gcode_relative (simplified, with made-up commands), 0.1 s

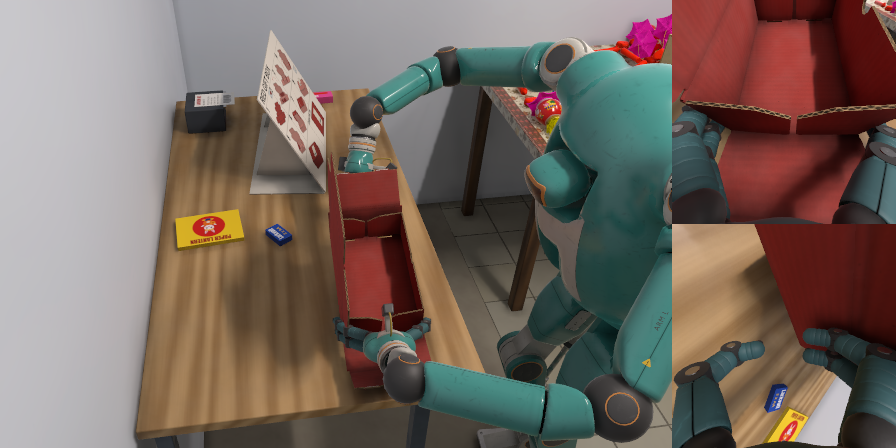R 502 -168 80, 21 60 -77, 35 69 63, 37, tips 0 -28 129, 12 26 131, -12 27 130. L 494 99 30, 1 -90 -44, -100 0 -4, 126, tips 0 94 133, 12 -77 143, -12 -73 146. Base. Camera 674 889 915, -10 -78 -62, -99 13 0

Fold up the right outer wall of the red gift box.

T1 G91 G1 X3.0 Y12.6 Z0.8 A-3.1 B-7.4 C5.3 S37.8
